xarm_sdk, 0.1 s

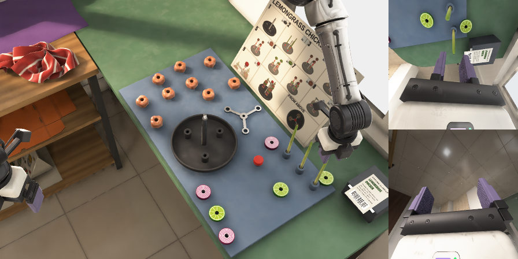R 598 19 396, 0 0 -100, 0 100 0, 94. L 295 721 218, 0 0 -100, -33 94 0, 30. Base. Camera 917 436 1219, -54 -7 -84, -13 99 0
right.set_servo_cartesian([597.9, 19.5, 396.1, 180.0, 0.0, -180.0])
right.set_gripper_position(850)
left.set_servo_cartesian([294.8, 720.8, 217.9, 179.9, 0.0, -160.4])
left.set_gripper_position(273)
base.move(0.0, 0.0, 0.0)

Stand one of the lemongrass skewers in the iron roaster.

left.set_servo_cartesian([293.8, 720.7, 202.8, 180.0, 0.1, -160.4])
